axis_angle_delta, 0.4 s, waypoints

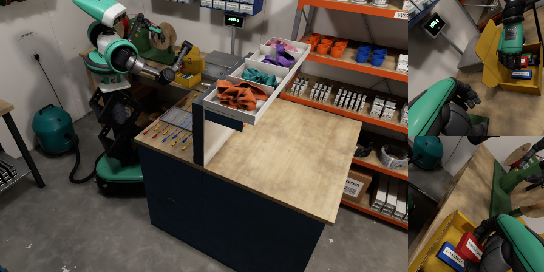R 510 4 976, 17 4 -98, -32 95 -2, 37, tips 15 19 125, 21 72 126, 4 72 126, -12 68 121, -28 68 109. L 437 217 1100, 7 -2 -100, -91 41 -7, 35, tips 15 -22 124, 21 -71 126, 4 -72 125, -12 -72 121, -27 -74 109. Base. Camera -411 -1876 1982, 40 66 -63, 86 -51 1

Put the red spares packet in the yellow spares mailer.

right position: 0.2 0.1 -0.6; rotation: 0.82 -0.55 -0.15 0.4; gripper: 2.2; thumb: 0.1 1.2 -0.2; index: -0.1 -0.8 -0.2; middle: 0.1 -0.4 -0.1; ring: 0.0 -0.1 0.0; little: 0.0 0.1 0.0
left position: 0.0 0.0 0.0; gripper: 3.5; thumb: 0.0 0.0 0.0; middle: 0.0 0.1 0.0; ring: 0.0 0.1 0.1; little: 0.0 0.1 0.0
base: 0.0 0.0 0.0
